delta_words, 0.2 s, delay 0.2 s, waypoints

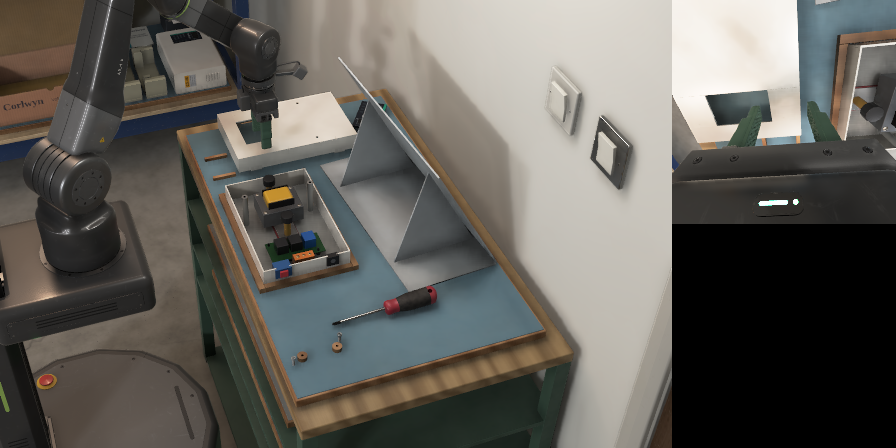R -147 1272 1722, 0 100 -1, 34 -1 -94, 57. Base. Camera 1370, 1 66 75, 100 -1 0

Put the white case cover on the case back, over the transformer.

R down 9 near 1 tipaway 0 B500501500
